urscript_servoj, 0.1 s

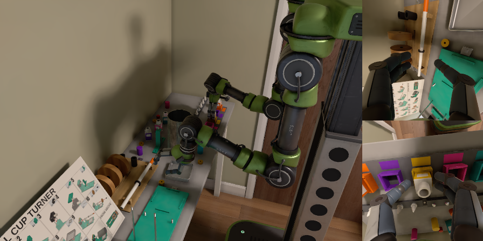R joints 18 -3 104 -36 -89 -110, 427 -394 853, 0 4 -100, 2 100 4, 47, tips 0 -33 145, 12 32 147, -12 32 147. L joints -3 -8 119 0 -106 3, 506 202 929, 71 0 -71, -71 0 -71, 47, tips 0 33 145, 12 -31 147, -12 -31 147. Torso joints 684. Base. Camera 157 1104 1751, 25 -81 -53, -95 -30 2
servoj([0.3077, -0.0448, 1.8149, -0.6290, -1.5556, -1.9178]) # right
rq_move(159) # right
set_thumb([0.000, -0.033, 0.145]) # right
set_index([0.012, 0.032, 0.147]) # right
set_middle([-0.012, 0.032, 0.147]) # right
servoj([-0.0584, -0.1431, 2.0813, -0.0044, -1.8476, 0.0574]) # left
rq_move(159) # left
set_thumb([0.000, 0.033, 0.145]) # left
set_index([0.012, -0.031, 0.147]) # left
set_middle([-0.012, -0.031, 0.147]) # left
set_torso([0.684])
set_base([0.000, 0.000, 0.0000])

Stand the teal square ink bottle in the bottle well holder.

servoj([0.3059, -0.0400, 1.8544, -0.6295, -1.5927, -1.9424]) # right
set_index([0.012, -0.032, 0.146]) # left
set_middle([-0.012, -0.032, 0.146]) # left
